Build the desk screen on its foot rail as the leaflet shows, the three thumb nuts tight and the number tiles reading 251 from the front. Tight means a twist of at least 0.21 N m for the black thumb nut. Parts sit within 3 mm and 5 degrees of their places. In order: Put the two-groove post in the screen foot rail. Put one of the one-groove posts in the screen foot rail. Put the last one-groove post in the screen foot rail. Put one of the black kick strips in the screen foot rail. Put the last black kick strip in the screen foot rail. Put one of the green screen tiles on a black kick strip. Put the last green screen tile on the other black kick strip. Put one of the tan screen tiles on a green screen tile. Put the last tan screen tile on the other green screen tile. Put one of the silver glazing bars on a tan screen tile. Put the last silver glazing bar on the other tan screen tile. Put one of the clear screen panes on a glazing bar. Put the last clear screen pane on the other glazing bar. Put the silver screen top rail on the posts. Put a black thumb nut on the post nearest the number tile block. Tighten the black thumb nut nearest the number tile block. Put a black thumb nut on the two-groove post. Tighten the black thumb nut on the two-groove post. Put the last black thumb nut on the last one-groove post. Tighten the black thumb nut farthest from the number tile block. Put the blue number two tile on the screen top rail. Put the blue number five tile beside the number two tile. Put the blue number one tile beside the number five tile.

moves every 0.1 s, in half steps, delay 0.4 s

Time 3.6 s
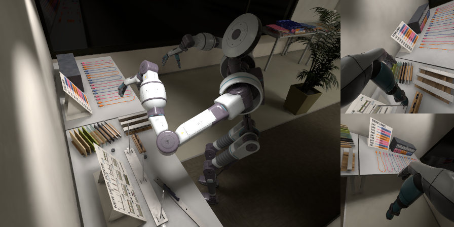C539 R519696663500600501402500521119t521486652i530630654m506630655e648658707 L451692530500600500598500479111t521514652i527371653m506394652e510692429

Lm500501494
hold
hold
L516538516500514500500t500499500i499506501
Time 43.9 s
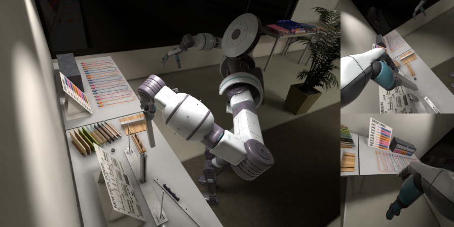C539 R518696663500600500402500521119t521486652i530630654m506630655e648659707 L487655435507600504545500411008t522458652i523416655m509444579e587640368

L535496385
L535496385
L535498387499500497500
L537498386499500496500
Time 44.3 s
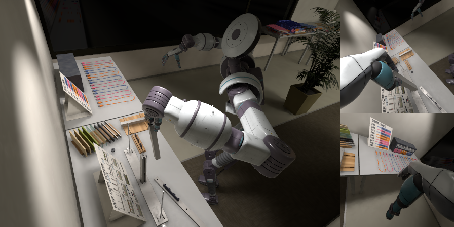C539 R518696663500600500402500521119t521486652i530630654m506630655e648659707 L494653412509599504545500411008t522458652i523416655m509444579e601633367

L530498400
L522498425
L513500454
L509500471
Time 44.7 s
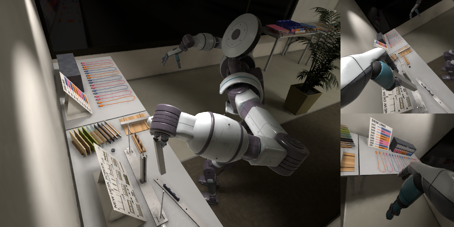C539 R518696663500600500402500521119t521486652i530630654m506630655e648659707 L502653389510599505545500411008t522458652i523416655m509444579e610630367

L505500485499500497500
L502502492
hold
hold
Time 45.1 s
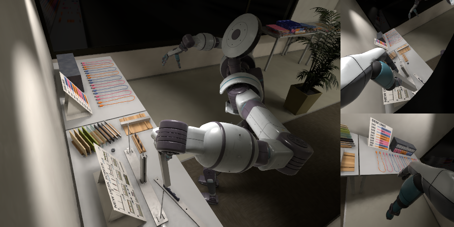C539 R518696663500600501402500521119t521486652i530630654m506630655e648659707 L506653377511599505545500411008t522458652i523416655m509444579e612629367

L500500500
hold
hold
L500498500
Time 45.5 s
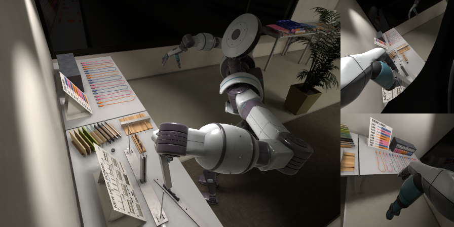C539 R518696663500600501402500521119t521486652i530630654m506630655e648658707 L506653376512599505545499411008t522458652i523416655m509444579e612629367

hold
L502498501499500502500
L510498503497500510500
L517498506492500518500
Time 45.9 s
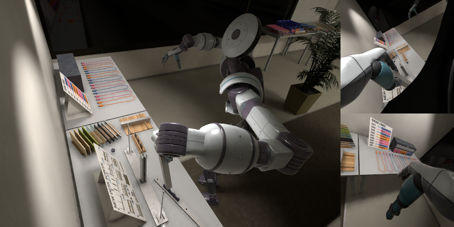C539 R518696663500600501402500521119t521486652i530630654m506630655e648658707 L506653376512599505545499411008t522458652i523416655m509444579e612629367

L523496506490500524500
L525498506493500523500
L515498505497500516500
L504500501
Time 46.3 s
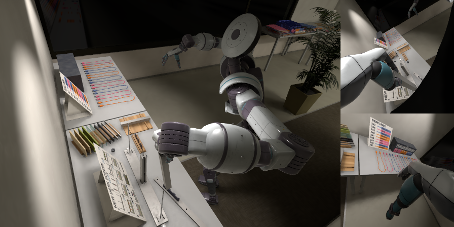C539 R518696663500600501402500521119t521486652i530630654m506630655e648659707 L507653376506600502545499411008t522458652i523416655m509444579e616629368

hold
hold
hold
hold
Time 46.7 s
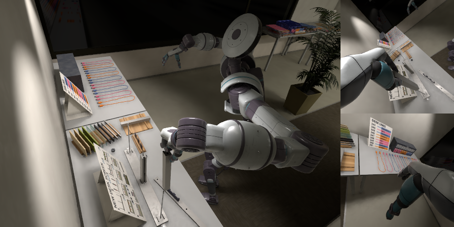C539 R519696663500600500402500521119t521486652i530630654m506630655e648659707 L510653377495600498545501411008t522458652i523416655m509444579e625628369

hold
hold
hold
L494504498
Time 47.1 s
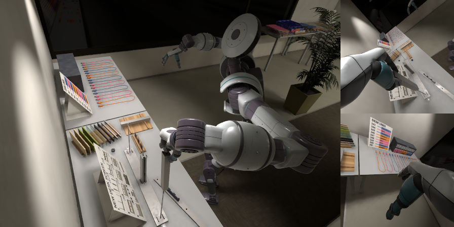C539 R518696663500600501402500521119t521486652i530630654m506630655e648658707 L510653377495600499545501411008t522458652i523416655m509444579e625628369

L490508499
L486512498
L486512498
L492508498
